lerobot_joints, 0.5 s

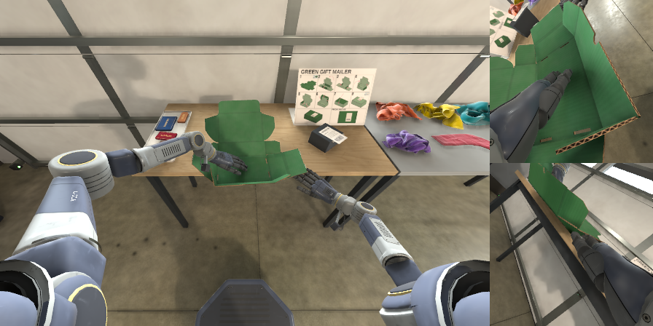R joints 76 38 -87 54 137 -52 -127, 540 -282 721, 58 33 -74, 43 65 63, 29, tips 55 104 74, 27 143 97, 5 152 103, -17 145 98, -39 123 85. L joints 26 77 -106 56 114 -48 -55, 580 93 781, -2 10 -100, -29 95 10, 29, tips 56 -104 75, 27 -143 97, 4 -153 102, -18 -144 97, -41 -124 83. Torso joints 543. Base. Head 0 49. Camera 109 -1 1401, 66 0 -75, 0 -100 0
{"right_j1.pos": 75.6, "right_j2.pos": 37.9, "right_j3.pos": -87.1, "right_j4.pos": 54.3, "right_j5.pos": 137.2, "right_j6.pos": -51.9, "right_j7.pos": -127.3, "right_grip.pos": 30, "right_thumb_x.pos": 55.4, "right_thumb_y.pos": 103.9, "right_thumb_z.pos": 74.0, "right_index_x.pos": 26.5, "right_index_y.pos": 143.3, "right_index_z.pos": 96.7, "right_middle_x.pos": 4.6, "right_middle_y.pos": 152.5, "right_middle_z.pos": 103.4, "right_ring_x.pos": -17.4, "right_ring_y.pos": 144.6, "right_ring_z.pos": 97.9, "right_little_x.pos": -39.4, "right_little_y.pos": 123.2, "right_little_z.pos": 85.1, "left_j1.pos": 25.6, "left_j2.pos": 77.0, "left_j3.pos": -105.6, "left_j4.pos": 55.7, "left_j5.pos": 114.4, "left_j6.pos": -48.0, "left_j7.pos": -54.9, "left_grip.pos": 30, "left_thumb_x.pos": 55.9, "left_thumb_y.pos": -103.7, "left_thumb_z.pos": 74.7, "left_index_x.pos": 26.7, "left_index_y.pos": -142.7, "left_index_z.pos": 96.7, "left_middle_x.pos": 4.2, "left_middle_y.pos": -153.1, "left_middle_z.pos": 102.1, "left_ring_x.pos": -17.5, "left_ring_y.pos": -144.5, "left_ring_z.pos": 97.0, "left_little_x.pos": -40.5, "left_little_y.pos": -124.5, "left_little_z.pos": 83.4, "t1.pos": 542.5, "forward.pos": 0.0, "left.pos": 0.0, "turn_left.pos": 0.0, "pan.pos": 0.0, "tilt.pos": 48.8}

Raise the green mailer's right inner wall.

{"right_j1.pos": 54.2, "right_j2.pos": 48.7, "right_j3.pos": -75.6, "right_j4.pos": 41.4, "right_j5.pos": 137.4, "right_j6.pos": -64.5, "right_j7.pos": -113.0, "right_grip.pos": 31, "right_thumb_x.pos": 56.1, "right_thumb_y.pos": 103.5, "right_thumb_z.pos": 74.8, "right_index_x.pos": 26.7, "right_index_y.pos": 143.6, "right_index_z.pos": 96.4, "right_middle_x.pos": 4.3, "right_middle_y.pos": 154.3, "right_middle_z.pos": 101.4, "right_ring_x.pos": -17.5, "right_ring_y.pos": 144.4, "right_ring_z.pos": 97.4, "right_little_x.pos": -39.4, "right_little_y.pos": 123.2, "right_little_z.pos": 85.1, "left_j1.pos": 23.7, "left_j2.pos": 77.4, "left_j3.pos": -107.0, "left_j4.pos": 53.9, "left_j5.pos": 113.7, "left_j6.pos": -49.6, "left_j7.pos": -53.8, "left_grip.pos": 15, "left_thumb_x.pos": 56.0, "left_thumb_y.pos": -103.8, "left_thumb_z.pos": 74.6, "left_index_x.pos": 26.7, "left_index_y.pos": -142.7, "left_index_z.pos": 96.6, "left_middle_x.pos": 4.8, "left_middle_y.pos": -137.8, "left_middle_z.pos": 116.5, "left_ring_x.pos": -17.6, "left_ring_y.pos": -144.6, "left_ring_z.pos": 96.9, "left_little_x.pos": -40.6, "left_little_y.pos": -124.3, "left_little_z.pos": 83.8, "t1.pos": 543.2, "forward.pos": 0.1, "left.pos": 0.0, "turn_left.pos": 0.0, "pan.pos": 0.1, "tilt.pos": 48.8}
